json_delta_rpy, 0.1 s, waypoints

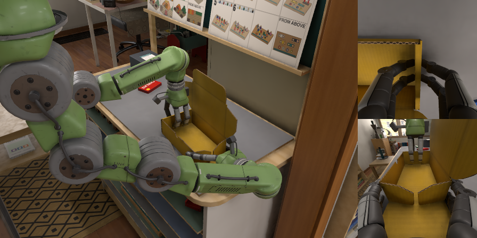R 534 -137 42, 8 96 -28, 100 -9 0, 126, tips 19 -76 146, 18 69 147, -18 70 147, -18 -83 141. L 549 66 38, 0 0 -100, 11 99 0, 6, tips 18 12 144, 18 -10 144, -18 -10 143, -18 12 144. Base. Camera -8 -737 718, 48 68 -56, 81 -59 -2

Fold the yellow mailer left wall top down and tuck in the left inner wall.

{"right": {"position": {"x": 0.5, "y": 0.2, "z": -0.2}, "rotation": {"roll": 0.3, "pitch": 0.1, "yaw": -0.4}, "thumb": {"thumb_x": 0.0, "thumb_y": 2.5, "thumb_z": 1.4}, "index": {"index_x": 0.0, "index_y": -1.1, "index_z": 0.4}, "middle": {"middle_x": 0.0, "middle_y": -1.3, "middle_z": 0.6}, "ring": {"ring_x": 0.0, "ring_y": 0.6, "ring_z": 0.1}}, "left": {"position": {"x": -1.0, "y": -0.3, "z": -4.1}, "rotation": {"roll": -0.9, "pitch": 0.1, "yaw": 0.1}, "grip": 0.02, "thumb": {"thumb_x": 0.0, "thumb_y": -1.2, "thumb_z": -0.1}, "index": {"index_x": 0.0, "index_y": 3.2, "index_z": -1.0}, "middle": {"middle_x": 0.0, "middle_y": 0.6, "middle_z": 0.7}, "ring": {"ring_x": 0.0, "ring_y": -4.5, "ring_z": -1.2}}, "base": {"forward": 0.4, "left": 0.0, "turn_left": 0.0}}
